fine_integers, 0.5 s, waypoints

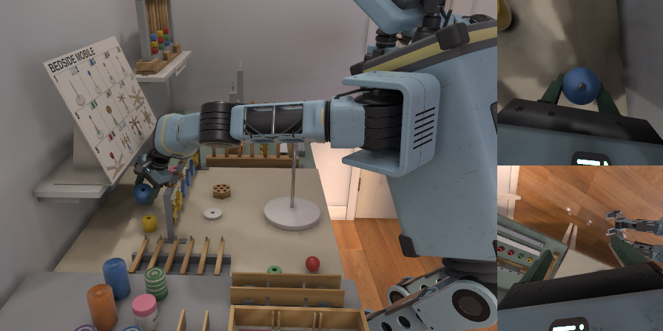R 404 -297 322, 0 0 -100, -100 3 0, 110. L 699 480 40, 33 28 -90, 91 17 38, 56. Base. Camera -339 911 653, 69 -58 -43, -64 -77 -1
40420,-29745,32248,-21847,22529,-42,11000,69882,47962,3977,18593,23298,6629,5582,0,0,0

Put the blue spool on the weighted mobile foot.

40412,-29750,32239,-21849,22532,-44,11000,70054,45027,6206,16752,18571,4676,4573,11,-22,1
